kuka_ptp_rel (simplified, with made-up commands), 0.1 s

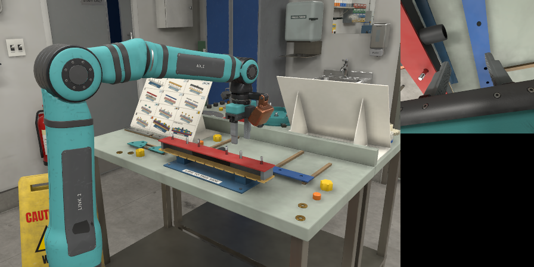R joints 23 -1 101 0 80 82, 601 -230 108, -1 0 -100, 97 -26 -1, 60. Base. Camera -461 -635 477, 85 44 -30, 46 -89 -3

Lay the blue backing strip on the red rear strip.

PTP_REL {A1 0.14, A2 0.68, A3 1.05, A4 0.01, A5 -1.75, A6 -0.14}
